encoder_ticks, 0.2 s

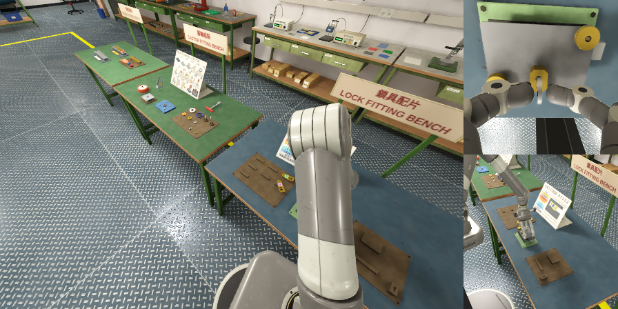R joints -42 45 -45 123 41 43 51, 484 9 97, -5 -4 -100, -22 -97 5, 12, tips 0 -19 157, 30 108 170, 0 16 160, -30 101 173. Torso joints 930. Base. Camera 7 196 903, 55 33 -77, 51 -86 0
1575,2558,1537,3452,2510,2533,2632,12,0,-19,157,30,108,170,0,16,160,-30,101,173,930,0,0,2048

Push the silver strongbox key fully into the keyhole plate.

1543,2528,1492,3450,2454,2576,2652,32,0,-33,158,30,117,163,0,30,160,-30,120,161,930,0,0,2048
